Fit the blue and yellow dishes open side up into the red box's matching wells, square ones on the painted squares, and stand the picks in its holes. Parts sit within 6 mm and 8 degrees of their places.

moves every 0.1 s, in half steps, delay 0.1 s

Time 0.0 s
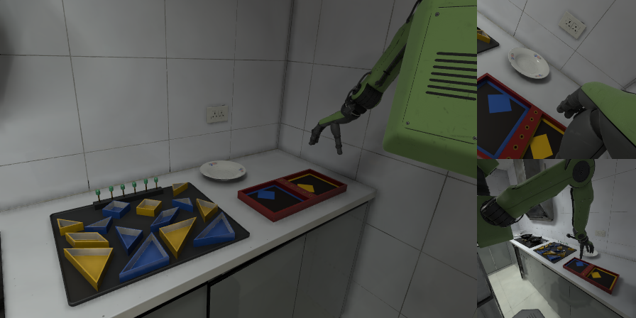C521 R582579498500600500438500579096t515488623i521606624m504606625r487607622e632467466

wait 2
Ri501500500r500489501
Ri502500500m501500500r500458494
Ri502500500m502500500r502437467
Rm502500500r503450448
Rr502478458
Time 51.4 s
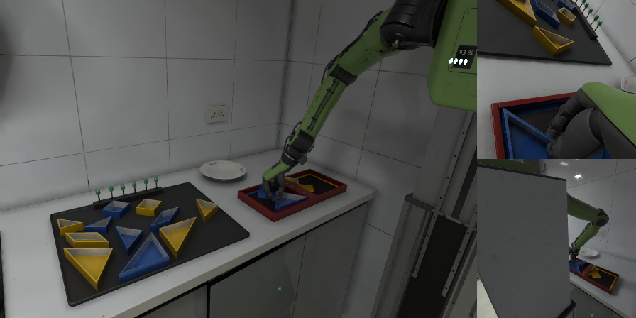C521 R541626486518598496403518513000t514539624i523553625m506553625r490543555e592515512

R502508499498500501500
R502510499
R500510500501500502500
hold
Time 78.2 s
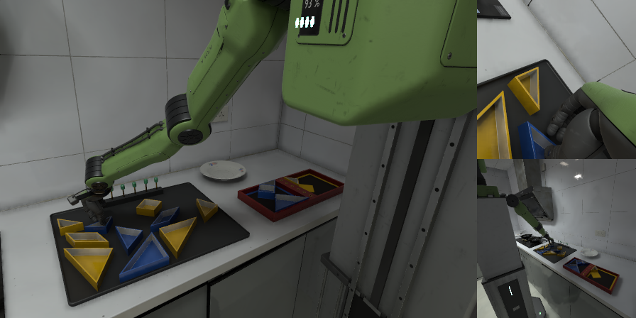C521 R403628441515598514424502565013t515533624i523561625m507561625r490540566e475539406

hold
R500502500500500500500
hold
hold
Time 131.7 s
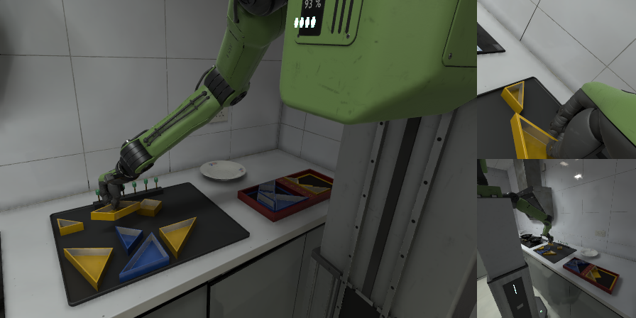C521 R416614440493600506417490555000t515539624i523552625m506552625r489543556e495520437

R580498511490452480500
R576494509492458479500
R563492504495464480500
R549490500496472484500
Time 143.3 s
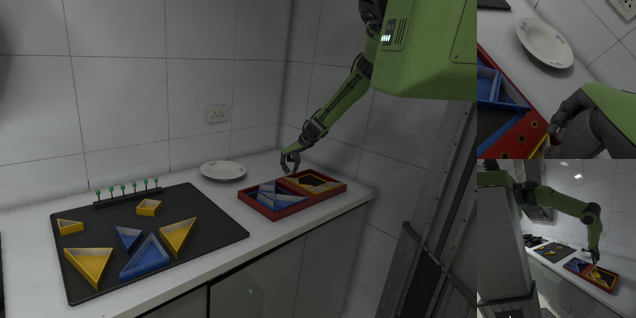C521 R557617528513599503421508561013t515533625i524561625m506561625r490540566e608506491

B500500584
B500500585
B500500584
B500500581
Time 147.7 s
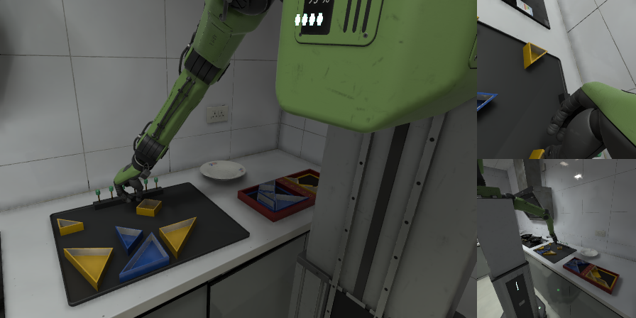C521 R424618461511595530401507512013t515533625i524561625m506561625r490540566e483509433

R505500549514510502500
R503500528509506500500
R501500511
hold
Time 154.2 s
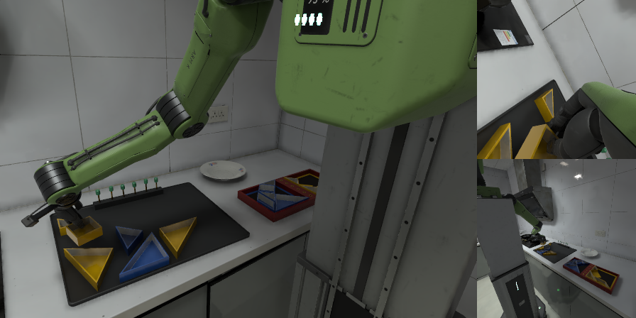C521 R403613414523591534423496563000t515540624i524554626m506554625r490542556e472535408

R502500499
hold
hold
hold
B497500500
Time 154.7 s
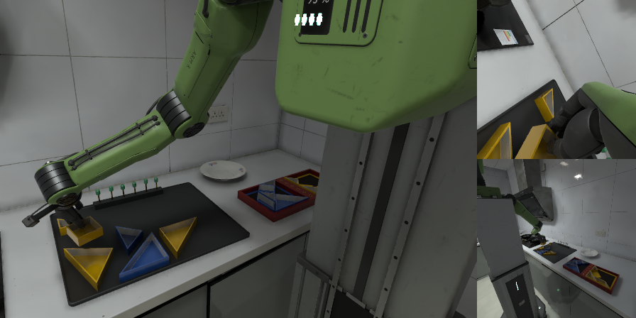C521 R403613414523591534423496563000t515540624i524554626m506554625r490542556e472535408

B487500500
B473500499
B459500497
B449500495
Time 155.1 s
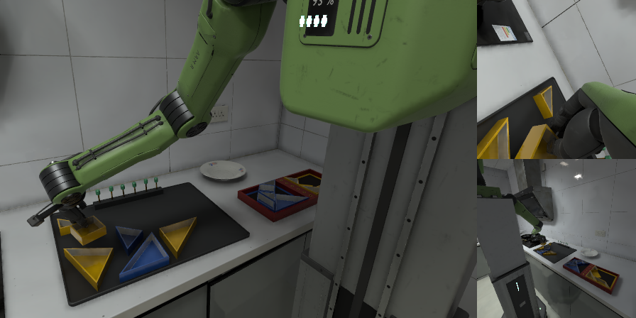C521 R406614417523591534423496563000t515540624i524554626m506554625r490542556e476535411

B441500495
B437500495
B437500495
Rt501514495i498492496r500501500 B440501495
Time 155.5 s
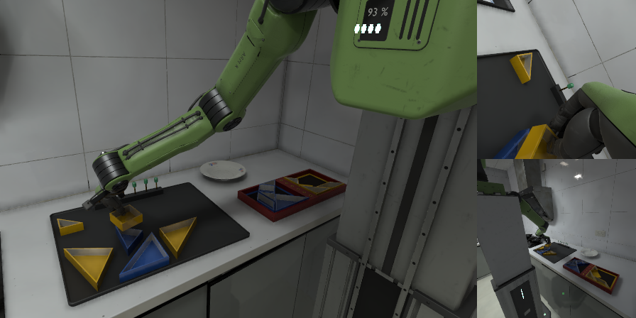C521 R426613434523591534423496564000t515540624i524554626m506554625r490542556e496535426

B446500496
B456500498
B469500499
R496500496 B483500498
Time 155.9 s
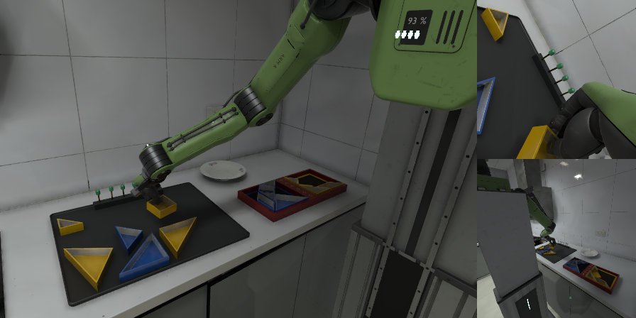C521 R445613450523591533424496565000t514540624i524554625m506554625r490543556e514535441

B494500497
B500500492
B501500482
R500500500500502500500 B501500471
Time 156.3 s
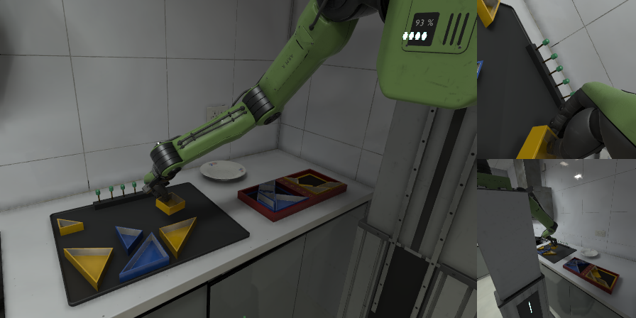C521 R449613453524591533425496566000t514540624i524554625m506554625r490543556e519535445

R504500504 B500500461
B500500452
B500500443
B501500436
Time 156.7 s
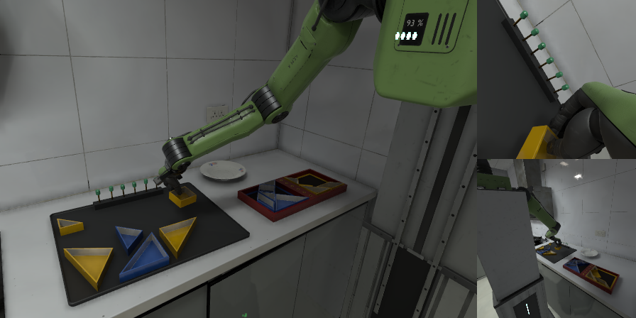C521 R461613471528591530435495575000t514540624i524554625m506554625r490543556e530535454

B501500430
R502500499 B500500425
R503500501 B500500420
B500500418
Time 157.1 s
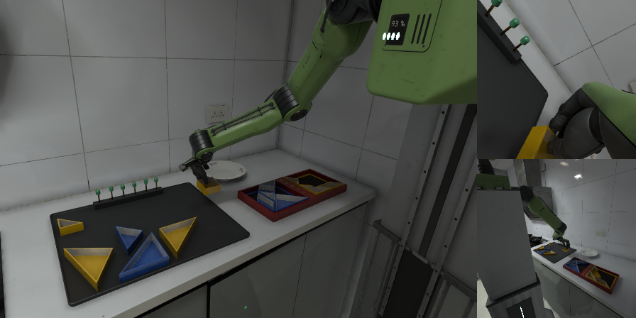C521 R480613491533591524449495586000t514540624i524554625m506554625r490543556e544535462

Rt501514495i498493498m500494497 B501500416
B500500416
B500500416
B500500418
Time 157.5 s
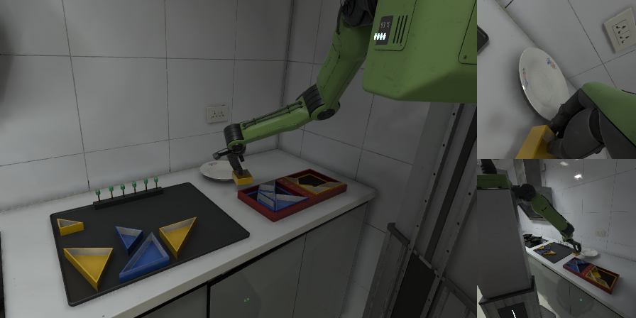C521 R517614516538591515474495596000t514540624i523554625m506554625r490543556e573535471

B501500421
B501500427
B500500433
B500500439
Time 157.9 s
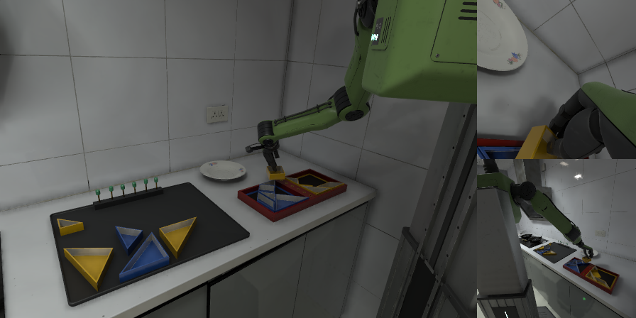C521 R551614528541591506496495600000t514540624i523554625m506554625r490543556e595535471

R499498498 B500500447
B501500456
R497498499 B500500465
B500500475
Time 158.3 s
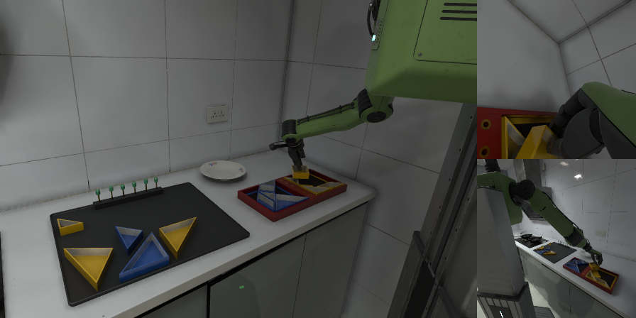C521 R574613531541591500511495599000t514540624i523554625m506554625r490543556e608535470

B500500485
R497498499
hold
hold
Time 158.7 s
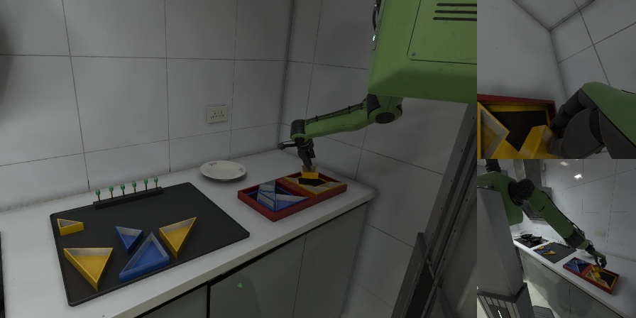C521 R580613532541591498514496599000t514540624i523554625m506554625r490543556e611535469

hold
hold
R501512502498500501500
R502526504496502502500
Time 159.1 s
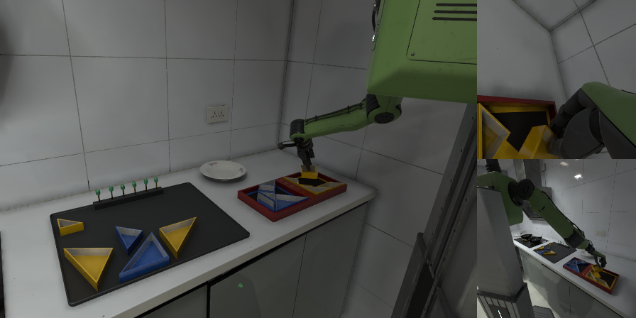C521 R580613532541591498514496599000t514540624i523554625m506554625r490543556e610536469

R502532504496502504500
R501532502496502504500
R503528501
R502526499495500503500
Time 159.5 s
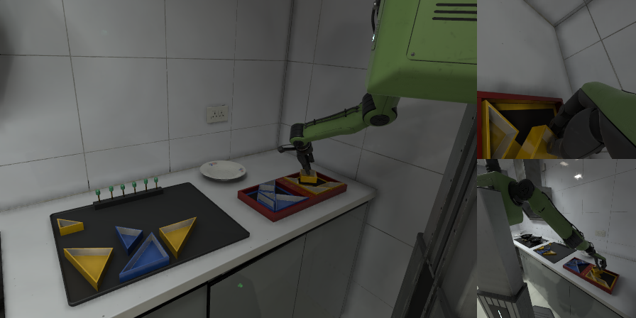C521 R580619532539592495516499599000t514540624i523554625m506554625r490543556e607538468

R500526500
R500524500496500502500
R498520501496500502500
R496516497
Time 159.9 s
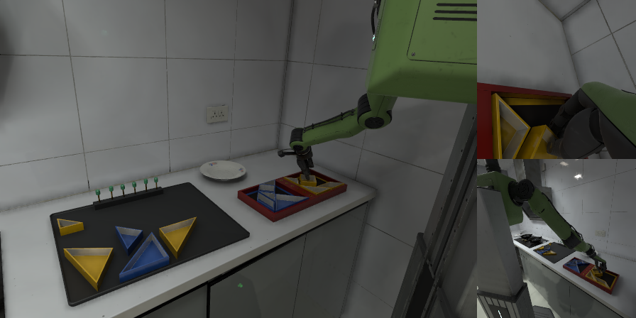C521 R580625532537592492516502599000t514540624i523554625m506554625r490543556e602540467

R496508496498500501500
R493502495
R493500495498500501500
R493502495
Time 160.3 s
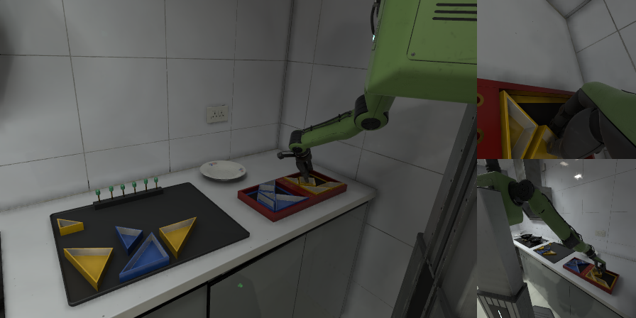C521 R579627531537592490516504599000t514540624i523554625m506554625r490543556e601540466

R496504496
R499506498
R500508500498500501500
R500508500
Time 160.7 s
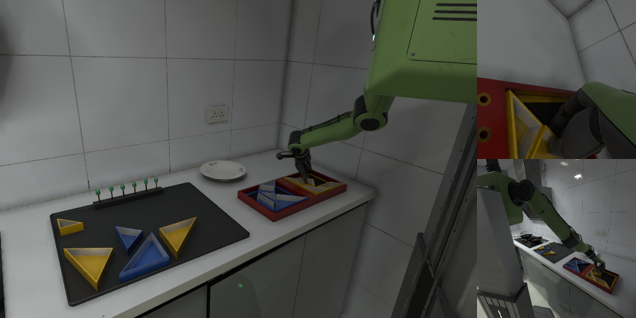C521 R579628531536593490516505599000t514540624i523554625m506554625r490543556e600541466

hold
hold
hold
Rt500507498i500496499m500497499
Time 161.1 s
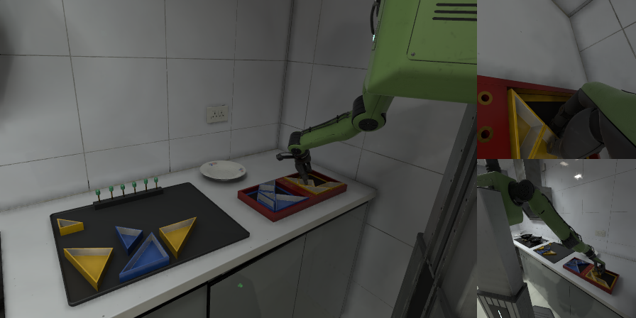C521 R579629531536593489516505599000t514540624i523554625m506554625r490543556e600541466

Rt501500500i500499500m500499500
Rt500499500i500502500m500502500
R500502500t500498500i500503500m500503500
Rt500497500i500504500m500504500
Rt500494500i500505500m500505500r500499502
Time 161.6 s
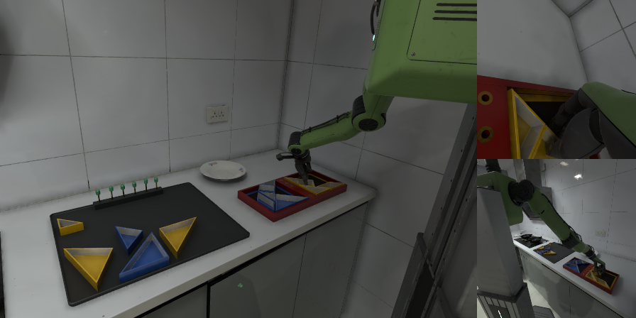C521 R579629531536593489516505599003t514538625i523555625m506556625r490543556e600541466

Rt500496500i500506500r500498506
R500500500i500506500r500497507
Ri501505500r500498506
Rr500499504
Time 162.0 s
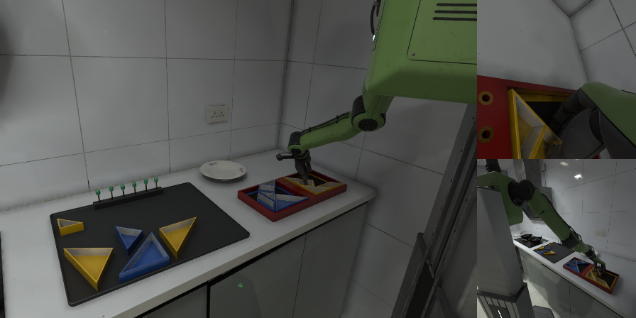C521 R579629531536593489516506599012t514533625i523561625m506561625r490540562e600541466

Rt501499500r500500503
Ri501502501
R500496500
R499488498502500499500
R499474498504500498500i500499500
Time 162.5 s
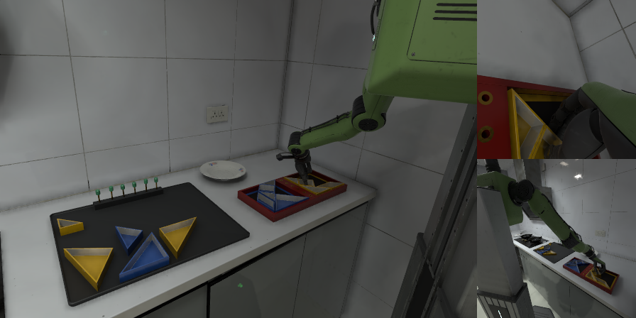C521 R579629531536593489516505599014t515533625i524563625m506561625r490540566e600541466

R499460498507500496500i499498500
R497454499508504498500i499498500
R493458499510514502500
R487470500513528507500i500499500
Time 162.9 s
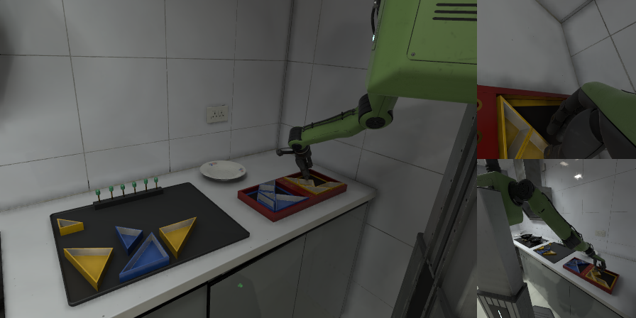C521 R578621531537593493518500598014t515533625i523562626m506561625r490540566e606538467

R479484502513542512500
R470494502514552515500
R465498502516558519500
R462498501517558521500
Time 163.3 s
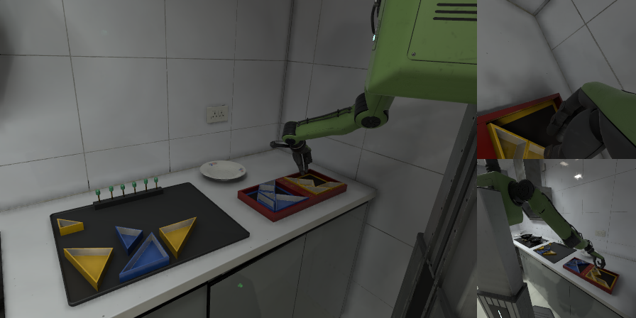C521 R573618531526596493548494588013t515533625i524561626m506561625r490540566e597540468

R458496501519558520500
R459494498518556518500
R460496496514550515500
R466496495513542512500
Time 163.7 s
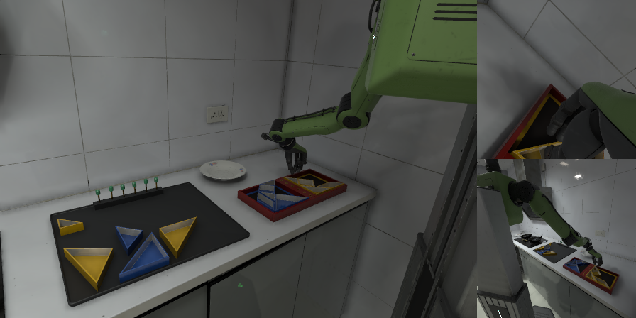C521 R564617531510599498580493560013t515533625i524561626m506561625r490540566e586541469

R470494495511532508500
R482494496507520505500
R493498499504510503500
hold
